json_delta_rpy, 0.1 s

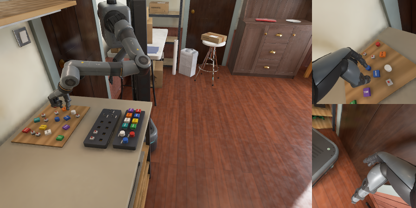R 28 -368 569, -25 1 -97, 97 0 -25, 96, tips 17 -13 122, 29 106 123, 6 107 125, -18 107 121. L 435 446 899, 1 0 -100, -84 54 -1, 14, tips 17 -25 124, 25 -68 125, 6 -44 75, -13 -40 67. Base. Camera 271 1337 1468, -30 -76 -58, -93 36 1

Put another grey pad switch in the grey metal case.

{"left": {"position": {"x": 12.3, "y": -16.9, "z": -4.5}, "rotation": {"roll": 0.1, "pitch": 0.1, "yaw": -2.4}, "grip": 0.15}}
